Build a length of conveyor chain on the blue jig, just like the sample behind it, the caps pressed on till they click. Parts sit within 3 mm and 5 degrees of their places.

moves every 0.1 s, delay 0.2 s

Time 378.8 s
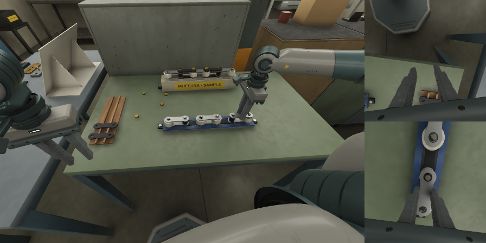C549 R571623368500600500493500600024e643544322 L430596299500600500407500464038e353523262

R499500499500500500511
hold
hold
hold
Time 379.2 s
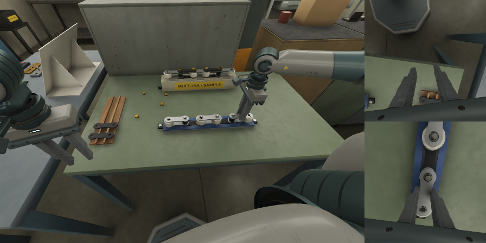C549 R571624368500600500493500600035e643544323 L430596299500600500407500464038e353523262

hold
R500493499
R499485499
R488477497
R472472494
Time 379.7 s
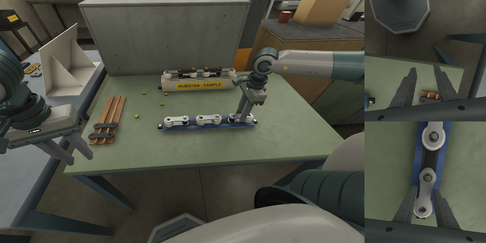C549 R571623368500600500493500600035e643544322 L430596299500600500407500464038e353523262

R451475492
R434482489500500500503e456471543
R424491488e443471550
R419495487e435472551
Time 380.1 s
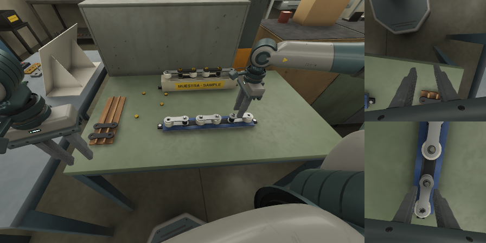C549 R561615366500600500494500600035e635538331 L429596299500600500407500464038e353523262

R418498486e429476549
R418499485500499500503e426479546
R418500485e422484542
R417500486e419487537
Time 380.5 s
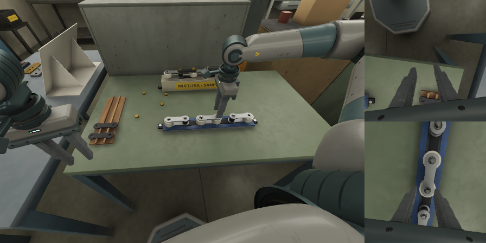C549 R532614362501600500493500600041e613528347 L430596299500600500407500464038e354523262

R417499486e418489531
R417499486e417491525
R417499486e417494520
R417500486500500501503e416497515
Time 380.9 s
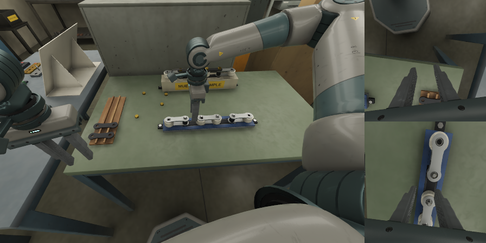C549 R508614358501600500493500600041e586524358 L430596299500600500407500464038e354523262

R417499486e416498509
R418499487e418501504
R418500487e419504499
R418499487e420507495
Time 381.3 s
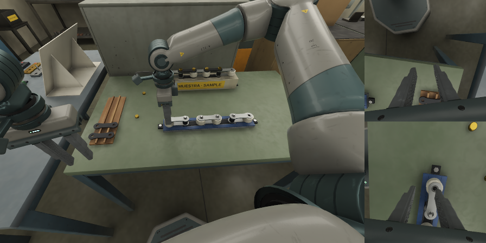C549 R481614354501600500493500600044e558522361 L430596299500600500407500464038e354523262

R418499487e421508490
R419499487e422511486
R419499487e423513481
R419499487e424515476
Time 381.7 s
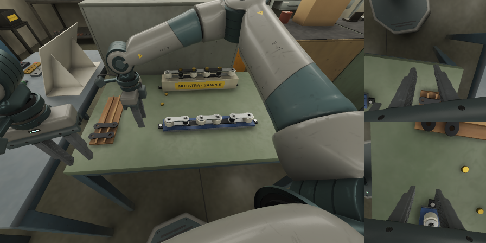C549 R450614349501600500493500600044e531524358 L430596299500600500407500464038e354523262

R422501488500499502500e428517473
R428502489
R442505491
R458508494501500501500
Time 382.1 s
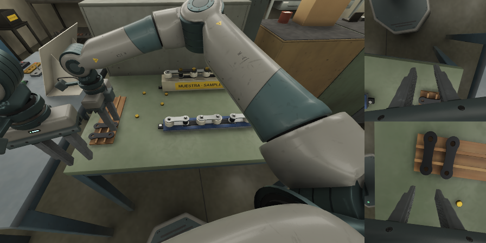C549 R424614345501600499492501600044e507529350 L430596299500600500407500464038e354523262

R476507497
R489504499
R497501500
hold
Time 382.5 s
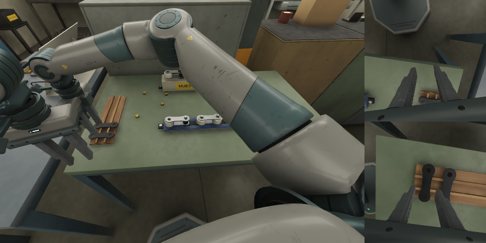C549 R413616344501600499492501600044e496533344 L430596299500600500407500464038e355523262

hold
hold
hold
hold
R503499500
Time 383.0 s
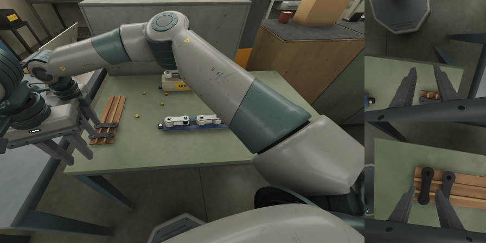C549 R412617344500600500492500600044e496533344 L430596299500600500407500464038e354523262

R504499500
hold
hold
hold
hold
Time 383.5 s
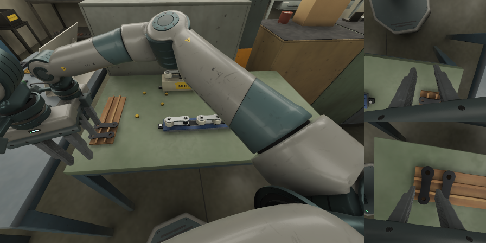C549 R413617344500600500492500600044e497533345 L430596299500600500407500464038e354523262

R502506500
R502515500
R502526500
R502533500
R502531500500500501500
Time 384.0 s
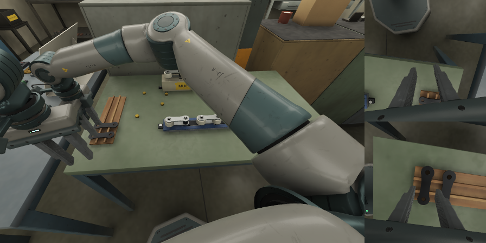C549 R413620344500600500492500600044e496536345 L430596299500600500407500464038e354523262

R501524500
R502514499
R502506499500500500469
hold
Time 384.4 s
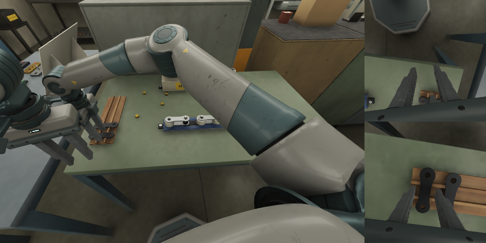C549 R413630344500600500492500600044e496541346 L430596299500600500407500464038e354523262

hold
hold
R501498500
R501491500
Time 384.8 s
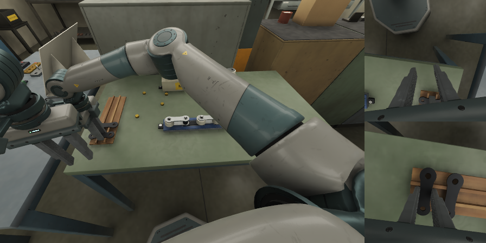C549 R413630344500600500492500600024e496541346 L430596299500600500407500464038e354523262

R502482500
R509467501
R519457502
R539457506
R557465509500500500500
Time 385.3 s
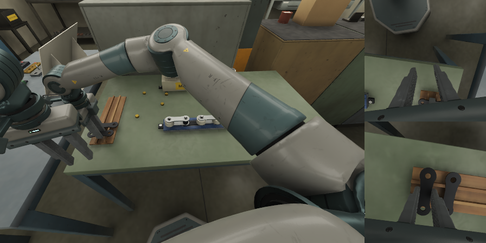C549 R415624345500600500492500600024e499536347 L430596299500600500407500464038e355523262

R571478513e565476527
R578489514e570482526
R581496514e573487523
R582499513e574490519
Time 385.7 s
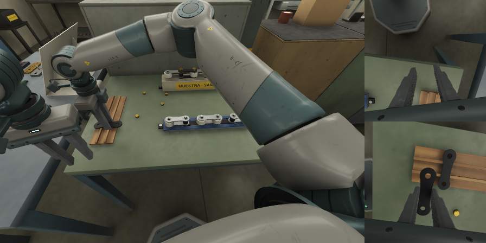C549 R435613349499600501492499600024e519527355 L430596299500600500407500464038e354523262

R582499513
R582499513
R583499514
R582499514
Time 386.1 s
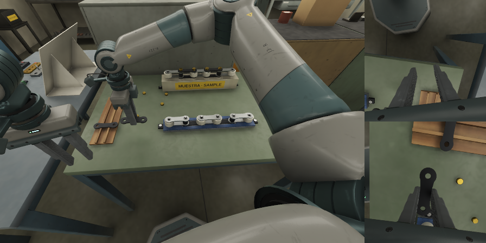C549 R462613353499600500492500600024e544523361 L430596299500600500407500464038e354523262

R582500514e579502498
R582500513e579503493
R580500513e577505489
R576501513e572508486
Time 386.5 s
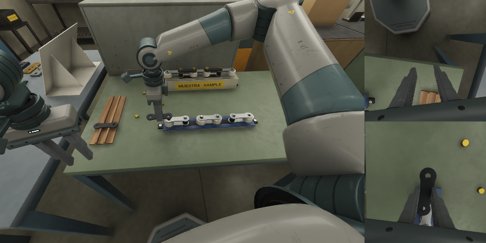C549 R485613358499600500492500600024e571523361 L430596299500600500407500464038e354523262

R565503511e562508485
R552505508
R534508505
R520510502
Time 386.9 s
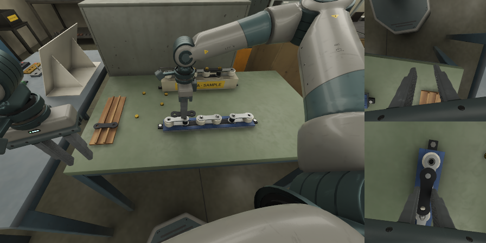C549 R510614363499600500492500600024e593526356 L430596299500600500407500464038e353523262

R509508500
hold
hold
hold
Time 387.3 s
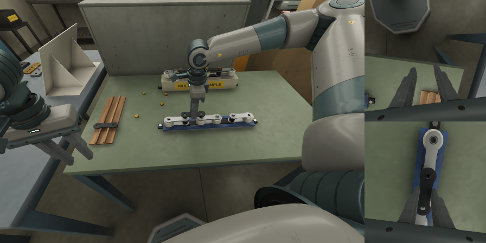C549 R515617363500600500492500600024e597528355 L430596299500600500407500464038e354523262

hold
hold
hold
R499499499
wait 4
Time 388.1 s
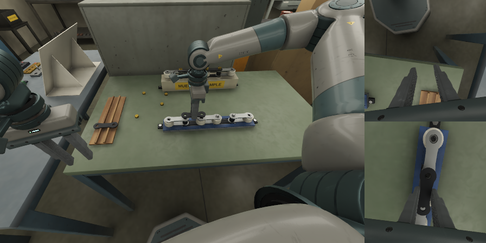C549 R515617363500600500492500600024e597528355 L430596299500600500407500464038e354523262

R500500499500501500500
R500501499
R500503499
R500504499
R500506499
R501506499
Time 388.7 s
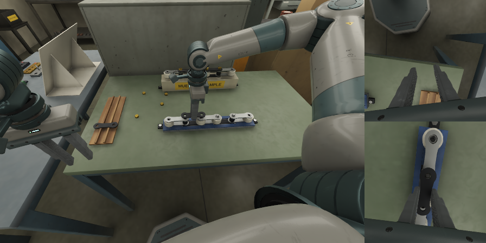C549 R515618363500600500493500600024e597529355 L430596299500600500407500464038e354523262

R501506499
R501506499
R500507499
hold
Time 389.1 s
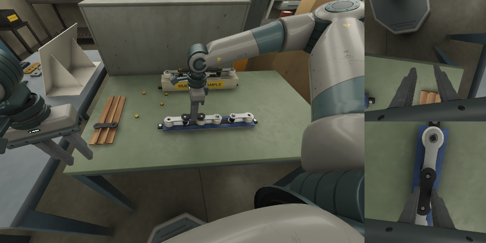C549 R515621364500600500493500600024e597530356 L430596299500600500407500464038e354523262

R500501499
hold
hold
R500499499501500500511
hold
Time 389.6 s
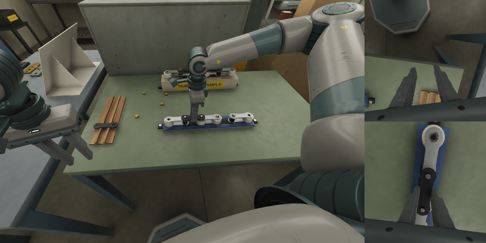C549 R515622364500600500493500600024e596531356 L430596299500600500407500464038e354523262

hold
hold
hold
R500495499
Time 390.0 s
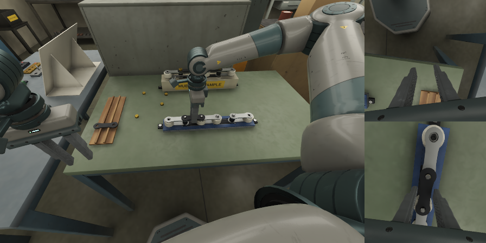C549 R515622363500600500493500600035e596530356 L430596299500600500407500464038e354523262

R500487499
R490479499
R475473498e475483505
R455475497e454482511
R437482495500500500503e437485515
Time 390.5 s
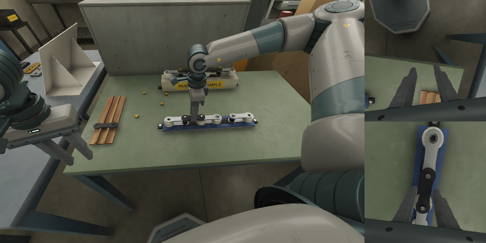C549 R514618364500600501493499600035e594528356 L430596299500600500407500464038e353523262

R425490495e425492516
R420496495e420496513
R419498494e419499509
R419499494500500501503e419501504
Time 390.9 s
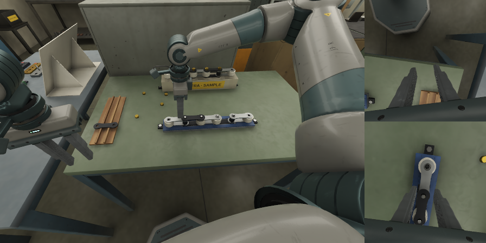C549 R494613363500600500493500600038e572523361 L430596299500600500407500464038e354523262

R419499494
R418499495
R419500494
R419500495
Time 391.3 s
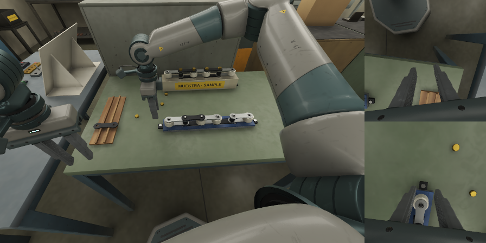C549 R463612361501600500493500600041e545524361 L430596299500600500407500464038e354523262

R419499495501499501500
R419500495501499501503
R423501495
R429503495
